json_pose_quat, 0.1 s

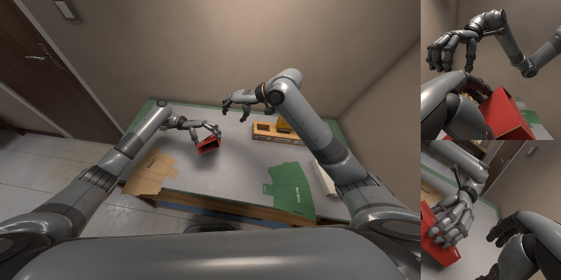R 544 -120 222, 9 13 -99, 54 83 15, 60, tips 17 10 124, 27 86 125, 6 88 124, -16 90 121. L 470 -12 142, -64 -55 -54, -21 80 -56, 84, tips 17 5 123, 28 -97 125, 6 -94 125, -17 -91 121. Base. Camera 123 -3 632, 59 -2 -81, -4 -100 0
{"right": {"position": [0.544, -0.120, 0.222], "rotation": [0.025, 0.282, 0.956, 0.073], "gripper": 0.060, "thumb": [0.017, 0.010, 0.124], "index": [0.027, 0.086, 0.125], "middle": [0.006, 0.088, 0.124], "ring": [-0.016, 0.090, 0.121]}, "left": {"position": [0.470, -0.012, 0.142], "rotation": [0.360, -0.007, -0.878, 0.316], "gripper": 0.084, "thumb": [0.017, 0.005, 0.123], "index": [0.028, -0.097, 0.125], "middle": [0.006, -0.094, 0.125], "ring": [-0.017, -0.091, 0.121]}, "base": [0.000, 0.000, 0.000]}

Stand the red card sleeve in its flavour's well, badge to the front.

{"right": {"position": [0.533, -0.101, 0.239], "rotation": [0.026, 0.295, 0.953, 0.068], "gripper": 0.070, "thumb": [0.017, 0.003, 0.124], "index": [0.027, 0.090, 0.125], "middle": [0.006, 0.090, 0.124], "ring": [-0.017, 0.090, 0.121]}, "left": {"position": [0.481, -0.019, 0.153], "rotation": [0.423, 0.110, -0.833, 0.338], "gripper": 0.069, "thumb": [0.017, -0.005, 0.125], "index": [0.028, -0.092, 0.126], "middle": [0.006, -0.090, 0.125], "ring": [-0.017, -0.088, 0.121]}}
